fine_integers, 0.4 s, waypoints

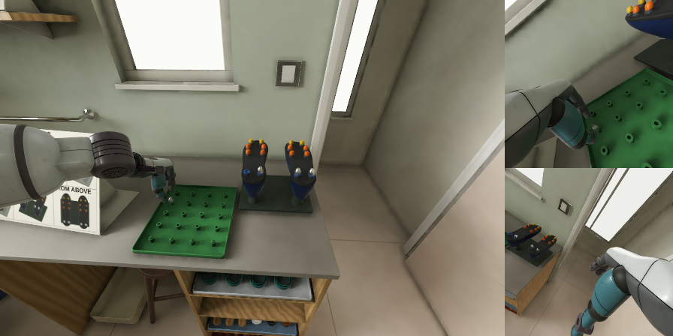R 469 -433 469, 0 0 -100, 100 0 0, 119, tips 21 -14 152, 30 130 154, 6 130 155. L 712 313 61, 2 1 -100, -100 0 -2, 16, tips 21 -33 153, 23 -83 155, 9 -54 93. Base. Head 3 36. Camera 244 5 513, 81 4 -59, 5 -100 0
46888,-43293,46927,22186,22198,-5,11900,2128,-1360,15190,2995,12960,15360,574,13026,15451,71237,31312,6121,-22124,22078,-136,1565,2080,-3282,15339,2299,-8341,15485,862,-5434,9267,0,0,0,528,6278

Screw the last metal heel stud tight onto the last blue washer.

46881,-43289,46930,22186,22198,-5,11900,2124,-1353,15192,2996,12954,15362,572,13022,15453,71243,31297,4491,-21850,22342,-147,890,2180,-3682,15289,2349,-8041,15435,855,-5435,9239,-1,-5,-2,530,6278
